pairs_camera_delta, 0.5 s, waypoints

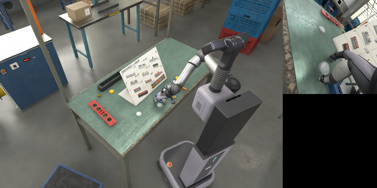R 141 76 1419, -1 68 74, -98 -17 14, 53, tips 12 7 105, 20 72 105, 6 72 105, -8 34 55. Base. Camera 1915, 1 -68 -74

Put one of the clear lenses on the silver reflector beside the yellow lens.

position x=+0 y=+6 z=+6 grip=-5 thumb thumb_x=+0 thumb_y=+4 thumb_z=+0 index index_x=+0 index_y=-4 index_z=+0 middle middle_x=+0 middle_y=-4 middle_z=+0 ring ring_x=+0 ring_y=+0 ring_z=+0 | base forward=+0 left=+0 turn_left=+0.0
